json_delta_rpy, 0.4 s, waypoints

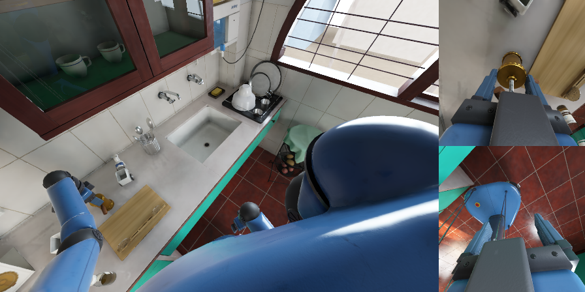R 170 -213 852, 0 0 -100, 0 -100 0, 94. L 611 381 926, 0 0 -100, -86 -52 0, 62. Base. Camera 87 -40 1704, 53 -29 -80, -48 -88 0

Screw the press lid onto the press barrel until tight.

{"right": {"position": {"x": 3.7, "y": 2.0, "z": 0.7}, "rotation": {"roll": -0.2, "pitch": -0.1, "yaw": 0.0}}, "left": {"position": {"x": -1.0, "y": -0.4, "z": -21.7}, "rotation": {"roll": 0.3, "pitch": 0.2, "yaw": -41.7}, "grip": 0.53}, "base": {"forward": -0.1, "left": -0.3, "turn_left": 0.0}}
